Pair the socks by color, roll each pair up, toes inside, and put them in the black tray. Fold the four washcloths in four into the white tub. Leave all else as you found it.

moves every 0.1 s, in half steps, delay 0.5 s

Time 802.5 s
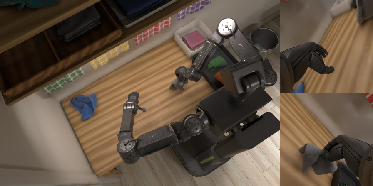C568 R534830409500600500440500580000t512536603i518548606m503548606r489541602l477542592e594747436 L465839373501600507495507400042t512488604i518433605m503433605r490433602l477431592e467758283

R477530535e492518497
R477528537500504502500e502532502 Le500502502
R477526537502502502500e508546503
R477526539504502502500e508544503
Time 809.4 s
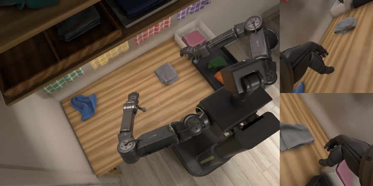C568 R548841452494600504417493556037t512514605i518564605m503564605r489564603l477566592e633758445 L465839373501600507495507400042t512488604i518433605m503433605r490433602l477431592e467759283

R477530439500518500500m500501501
R475534440500518500500i500503501m500502501
R475536442500518500500
R476540447500518502500
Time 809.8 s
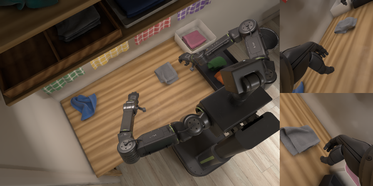C568 R544845440495600505424492565024t513523604i518559605m503560605r489562603l477563592e628764444 L465839373501600507495507400042t512488604i518433605m503433605r490433602l477431592e467759283

R478540453502516502500
R479538459502514502500e451542476
R484532470502512500500
R489528478500508500500
